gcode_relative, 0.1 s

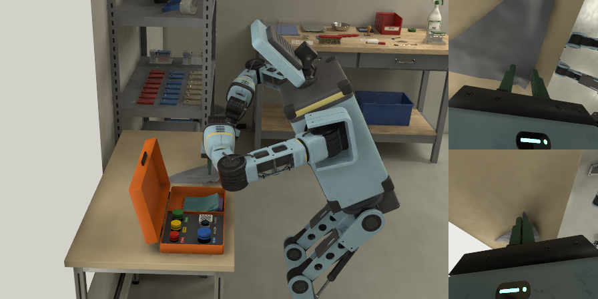R 441 -148 32, 34 35 -87, -93 -1 -36, 2. L 443 32 35, 2 -13 -99, -100 -1 -2, 32. Base. Camera 379 2057 1052, 1 -91 -41, -100 -3 3

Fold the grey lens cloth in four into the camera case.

T1 G91 G1 X0.0 Y0.0 Z0.0 A0.0 B0.0 C0.0 S2.1
T2 G91 G1 X-0.5 Y-1.1 Z-4.1 A0.2 B-0.2 C0.0 S31.9
